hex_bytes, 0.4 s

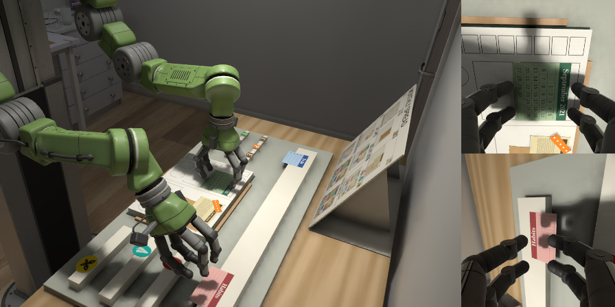R -31 569 511, 52 82 -24, -74 58 35, 23, tips 19 -20 146, 18 19 147, -18 20 147, -18 -20 147. L -2 599 848, 1 100 0, 90 -1 -43, 70, tips 19 48 146, 18 -38 146, -18 -37 147, -18 47 147. Base. Camera 657, 2 53 85, 100 -5 0

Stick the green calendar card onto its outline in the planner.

800800800800800800D038008008008008008008008008008008008007F884083C7427F57E7706800800800800800800800800800800800800800800800
